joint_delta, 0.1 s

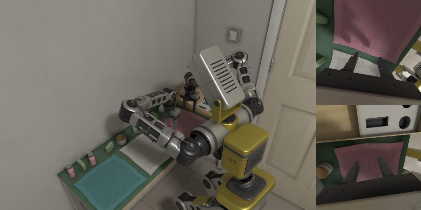R joints 128 36 -127 110 -64 70 -48, 410 -159 73, 0 0 -100, -95 -30 0, 55. L joints 113 21 -106 107 109 -77 8, 375 35 64, -1 0 -100, -96 -30 1, 55. Torso joints 232. Base. Camera -398 681 886, 67 -49 -56, -62 -78 -6

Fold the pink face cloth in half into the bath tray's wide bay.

R476511505504475497550495 L487474501481487506464495
